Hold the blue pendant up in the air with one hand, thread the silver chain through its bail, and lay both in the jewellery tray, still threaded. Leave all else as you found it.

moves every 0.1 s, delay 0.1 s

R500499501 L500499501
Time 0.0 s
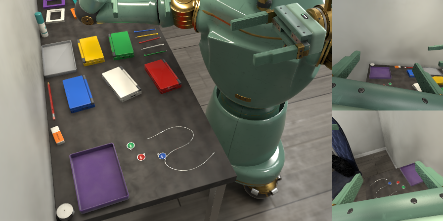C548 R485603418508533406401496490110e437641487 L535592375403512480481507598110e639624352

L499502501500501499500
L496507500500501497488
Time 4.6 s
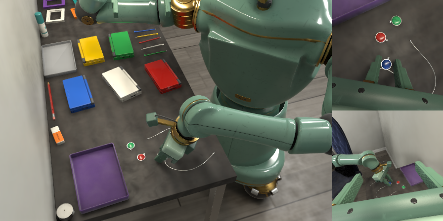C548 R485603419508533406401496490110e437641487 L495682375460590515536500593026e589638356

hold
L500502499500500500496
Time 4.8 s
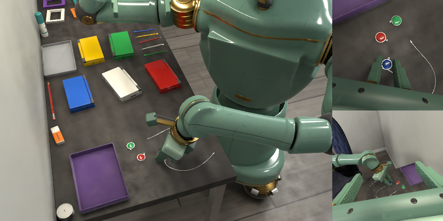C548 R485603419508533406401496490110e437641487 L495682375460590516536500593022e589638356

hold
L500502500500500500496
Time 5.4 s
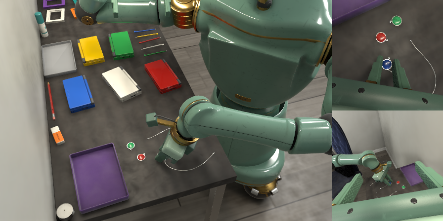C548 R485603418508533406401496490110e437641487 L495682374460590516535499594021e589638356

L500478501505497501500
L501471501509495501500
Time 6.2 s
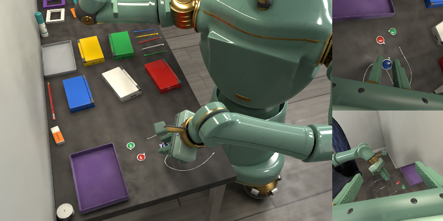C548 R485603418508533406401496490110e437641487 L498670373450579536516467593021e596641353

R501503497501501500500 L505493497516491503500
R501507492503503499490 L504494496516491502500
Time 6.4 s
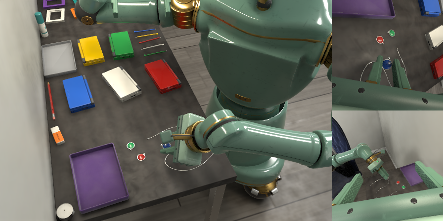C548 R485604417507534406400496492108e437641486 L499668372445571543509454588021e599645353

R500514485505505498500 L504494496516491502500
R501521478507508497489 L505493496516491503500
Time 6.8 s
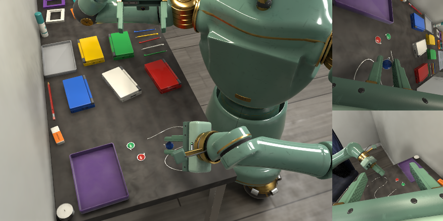C548 R485613408499543410400501502089e437637481 L501666370437560549500437577021e604652352

R502533469511512495500 L505493496516491502500
R503533470512513495489 L504493495516491503500
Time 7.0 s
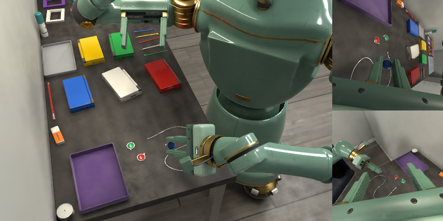C548 R485620401493551414401504511079e438636474 L502664369433553551496428569021e607656352

R505533474512512496500 L504493495516491503500
R508533478512512496489 L505493495516491503500
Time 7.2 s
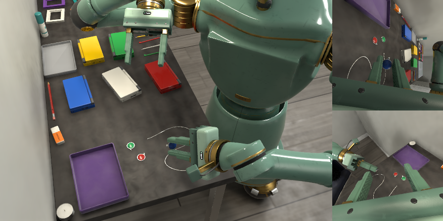C548 R486628395487559421402506520068e439634466 L502663368428545553493420559021e610659353

R510533483512512495500e509487472 L505492495515491503500
R512533486511513495490e509481477 L505492494515491502500
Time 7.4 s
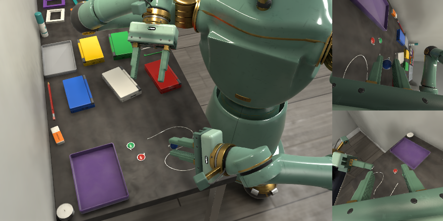C548 R488635391482567428405507530057e441631460 L503661367423538552491413549021e613663354

R513532490511513496500e511480477 L505493495515492502500
R515532493512512496490e511484476 L505493495516492503500
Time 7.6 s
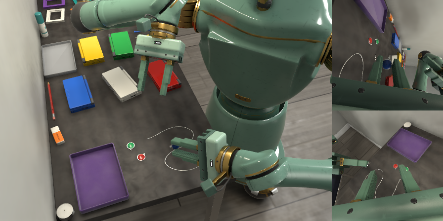C548 R491644388477575438410507542037e443627455 L505659365419529551489407535021e615666355

R516532494512511495500e514487475 L505493494516491503500
R516533493512512495495e515489474 L505493494516491502500
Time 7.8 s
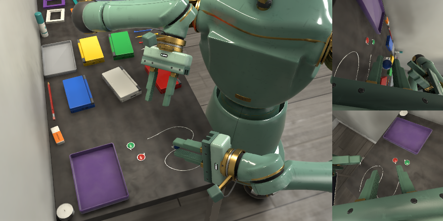C548 R495652386475581447414506550032e446624450 L506658364415521548489403523021e617670356

R516534490512512495500e517494472 L505493493515491502500
R515536486512512495500e517502471 L505493493515491503500
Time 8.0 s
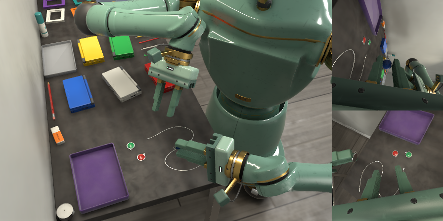C548 R498658384473585455418504557032e450622443 L507657362412516545489402514021e620673357

R512533483510510496500e516509473 L504494495514492503500
R510529483508508496500e516512476 L503495495512493502500
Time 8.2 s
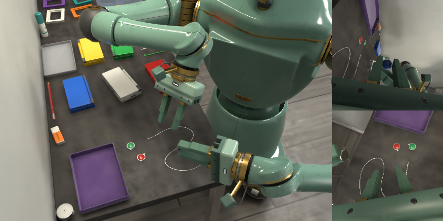C548 R500665381473589465423502564032e454624437 L507656361409510541490400502021e622676359

R507521488506506497500 L503496497508495501500
R504511493503504498500 L502497499505497501500
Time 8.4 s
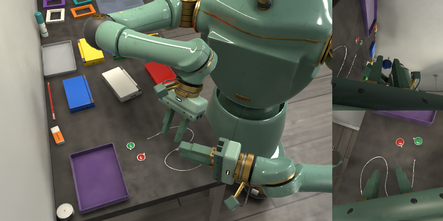C548 R502670377473592471427500568032e457626433 L508655360408506538491401495021e623677359

R502505497 L501498500
R501501499
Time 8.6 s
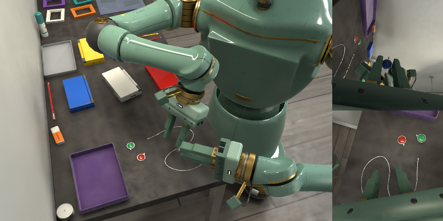C548 R502672377474592472428500569032e458627432 L508654360407505536492401493021e624678360

hold
hold
hold
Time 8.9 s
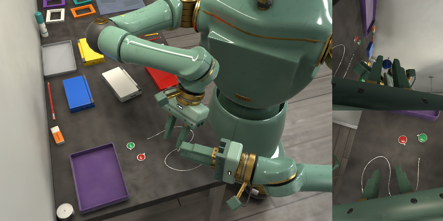C548 R502672377474592472427500569032e458627432 L508654360407505537492401493021e624678360

R500499501
R500498501
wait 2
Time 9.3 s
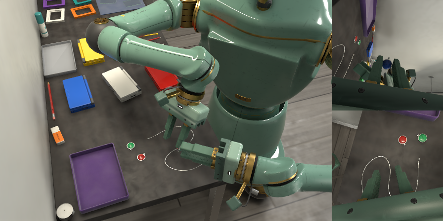C548 R502672377474592472427500569032e458627432 L508654360407505537492401493021e624678360

hold
R500503501500500500477
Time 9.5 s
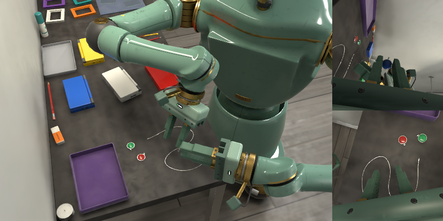C548 R502672377474592472427500569032e458627432 L508654360407505537492401493021e624678360

R499508500e499500501
R498515499e499501501
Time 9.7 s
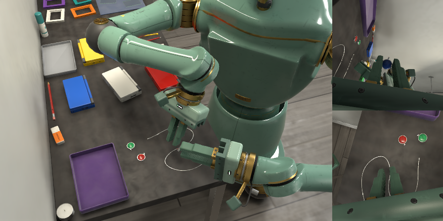C548 R502674376474592472428500569008e457628432 L508654360407505537492401493021e624678360

R497519498
R498518499
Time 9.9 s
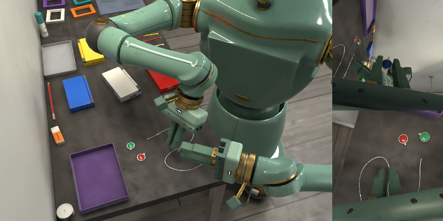C548 R501678376474592472428500569008e457629432 L508654360407505537492401493021e624678360

R499515500
R500509500
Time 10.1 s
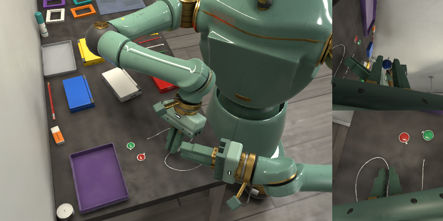C548 R501682376474592472428500569008e457631432 L508654360407505537492401493021e624678360

R500506500
R500503501
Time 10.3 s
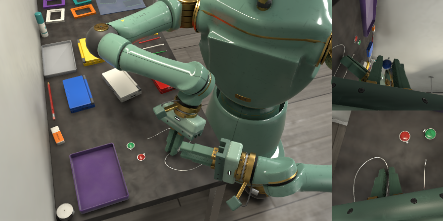C548 R501683376474592472428500569008e457632432 L508654360407505537492401493021e624678360

hold
hold
R500501501500500500497
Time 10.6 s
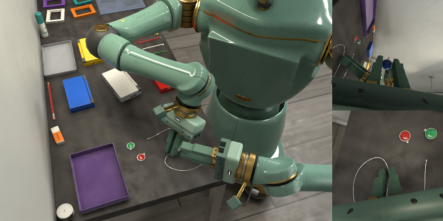C548 R501683376473592472427500569008e457632432 L508654360407505537492401493021e624678360

hold
hold
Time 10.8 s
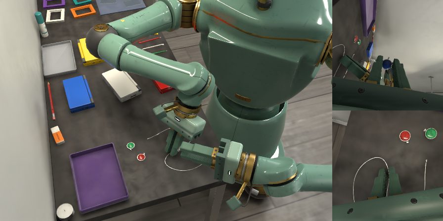C548 R501683376473592472428500569000e457632433 L508654360407505537492401493021e624678360

hold
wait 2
R501497500
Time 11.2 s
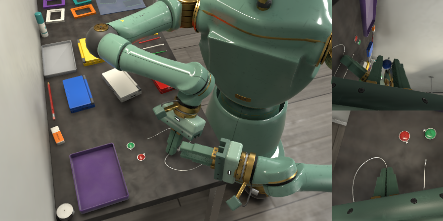C548 R501683376473592471428500569001e457632433 L508654360407505537492401493021e624678360

R501493500
R501485500
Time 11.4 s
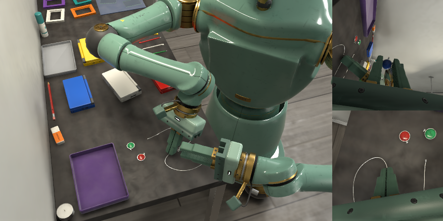C548 R501682376473592472427500569001e457631432 L508654360407505537492401493021e624678360

R500477501
R499469501499501499500
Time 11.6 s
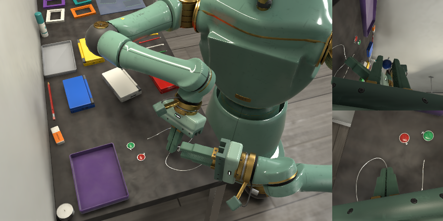C548 R501675376474592471428501569001e457628433 L508654360407505537492401493021e624678360

R499462500498502497500
R499457499498502496500
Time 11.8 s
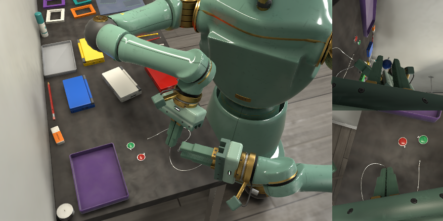C548 R501669376475592470428503570001e457624434 L508654360407505537492401493021e624678360

R499455500498503496500
R499454500498503497500
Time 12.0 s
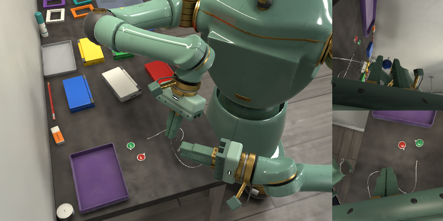C548 R500659375478593469430507571001e457619436 L508654360407505537492401493021e624678360

R499454499498502497500
R499454499497502496500
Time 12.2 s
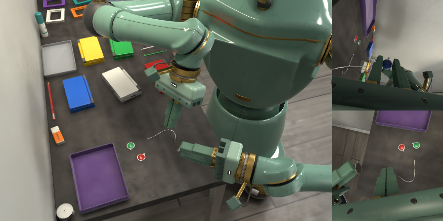C548 R500649375480593468431509572001e457614437 L508654360407505537492401493021e624678360

R499455500497503496500
R498455500498503497500
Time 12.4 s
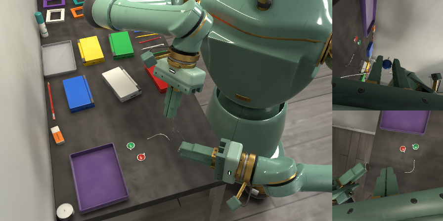C548 R500639375482593467433513573001e458609439 L508654360407505537492401493021e624678360

R499454499498502497500
R499455499497502496500
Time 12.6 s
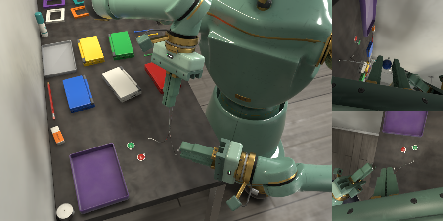C548 R499629375484593466435516574001e460604440 L508654360407505537492401493021e624678360

R498457499497502496500
R497456499498503497500
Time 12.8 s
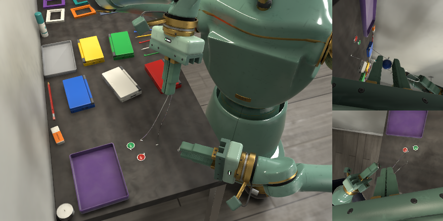C548 R499619374487592464436520575001e462599442 L508654360407505537492401493021e624678360

R497456499498503497500
R498457499497502497500
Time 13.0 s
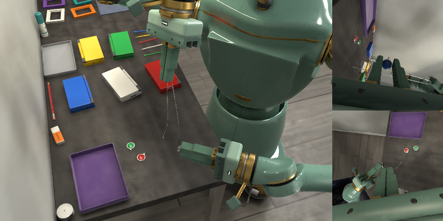C548 R498610374488592463439522576001e465594443 L508654360407505537492401493021e624678360

R497457499497502497500
R498459500497502497500
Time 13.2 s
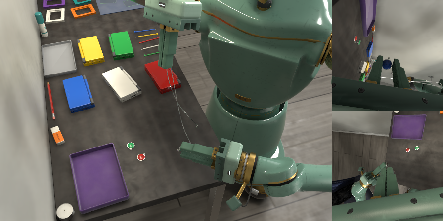C548 R498600374490592461440526576001e469589444 L508654360407505537492401493021e624678360

R498461500497502497500
R498467499498502497500
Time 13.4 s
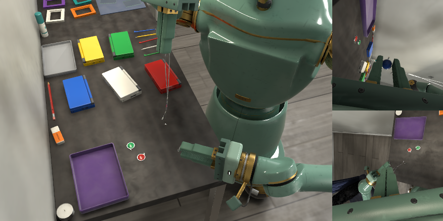C548 R497592374492591460442529576000e473585445 L508654360407505537492401493021e624678360

R498474499498502498500
R499483500
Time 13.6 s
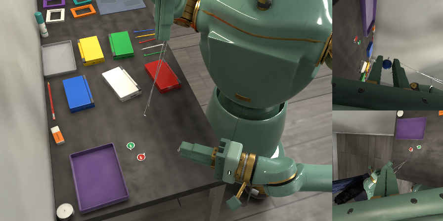C548 R497586373493591459444531577000e476582446 L508654360407505537492401493021e624678360

R500489501499501499500
R500494501
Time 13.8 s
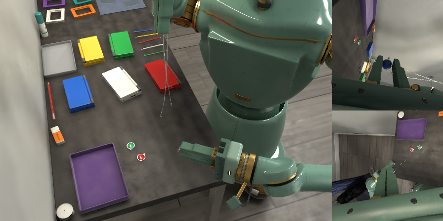C548 R497584373494591458444531577000e478581446 L508654360407505537492401493021e624678360

hold
hold
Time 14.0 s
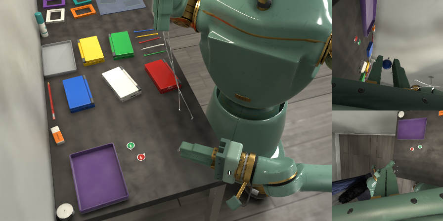C548 R496583373494591458444532577000e478580446 L508654360407505537492401493021e624678360

hold
hold
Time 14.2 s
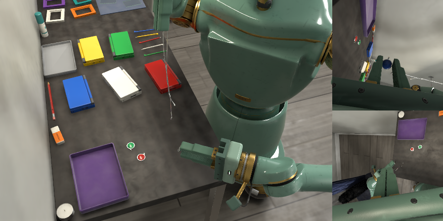C548 R496583373494591458444532577000e478580446 L508654360407505537492401493021e624678360

hold
hold
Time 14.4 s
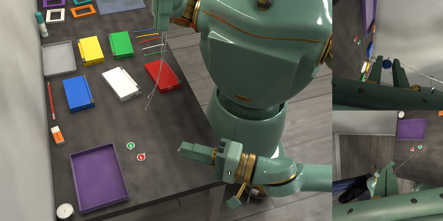C548 R496583373494591458445532577000e478580446 L508654360407505537492401493021e624678360

hold
L498499505
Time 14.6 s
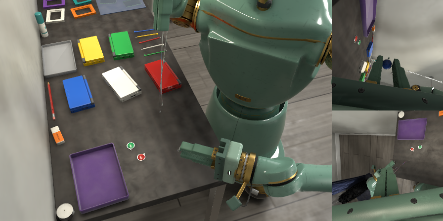C548 R496583373494591458445532577000e478580446 L508654360407505537492401493021e624678360

L496499511
L492499518
